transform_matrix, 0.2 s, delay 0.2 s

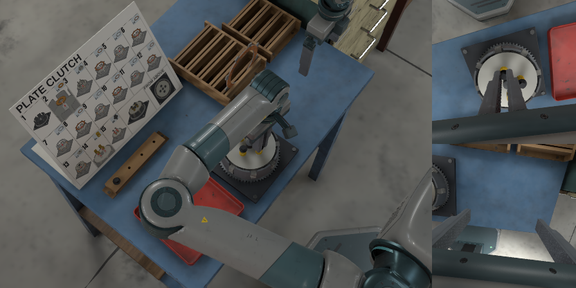R 511 -245 979, 0 0 -100, 0 -100 0, 128. L 491 25 894, 0 0 -100, 11 99 0, 11. Camera 191 574 2140, 28 -34 -90, -77 -63 0
right matrix: 1.000 0.000 -0.002 0.511 0.000 -1.000 0.000 -0.245 -0.002 0.000 -1.000 0.979; gripper: 0.128
left matrix: -0.994 0.111 -0.004 0.491 0.111 0.994 0.002 0.025 0.004 0.001 -1.000 0.894; gripper: 0.011

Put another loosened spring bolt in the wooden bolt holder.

right matrix: 1.000 0.000 -0.001 0.511 0.000 -1.000 0.000 -0.245 -0.001 0.000 -1.000 0.979
left matrix: -0.633 -0.775 -0.004 0.491 -0.775 0.633 0.001 0.025 0.002 0.003 -1.000 0.894; gripper: 0.000
